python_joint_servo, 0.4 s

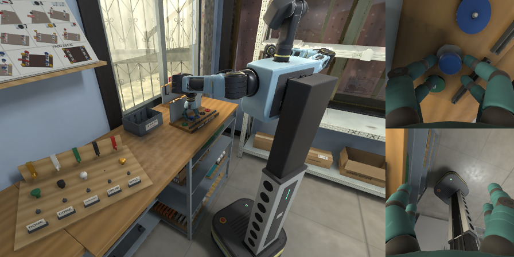R joints 124 84 -113 132 -80 96 1, 347 -301 271, 0 0 -100, -68 -73 0, 112, tips 19 -66 131, 19 66 131, -19 66 131, -19 -66 131. L joints 81 29 -106 74 -92 69 -86, 536 159 54, 0 0 -100, -67 -74 0, 38, tips 19 27 131, 19 -27 131, -19 -26 131, -19 26 131. Torso joints 826. Base. Camera -462 758 676, 73 -45 -52, -52 -85 0
right.servo_j([2.169, 1.469, -1.972, 2.307, -1.397, 1.674, 0.018])
right.gripper.move(0.112)
right.move_thumb(0.019, -0.066, 0.131)
right.move_index(0.019, 0.066, 0.131)
right.move_middle(-0.019, 0.066, 0.131)
right.move_ring(-0.019, -0.066, 0.131)
left.servo_j([1.413, 0.504, -1.843, 1.290, -1.613, 1.200, -1.493])
left.gripper.move(0.038)
left.move_thumb(0.019, 0.027, 0.131)
left.move_index(0.019, -0.027, 0.131)
left.move_middle(-0.019, -0.026, 0.131)
left.move_ring(-0.019, 0.026, 0.131)
torso.move(0.826)
base.move(0.000, 0.000, 0.000)

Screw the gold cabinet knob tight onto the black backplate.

left.servo_j([1.415, 0.482, -1.847, 1.302, -1.621, 1.196, -0.421])
left.move_thumb(0.019, 0.028, 0.131)
left.move_middle(-0.019, -0.027, 0.131)
left.move_ring(-0.019, 0.027, 0.131)
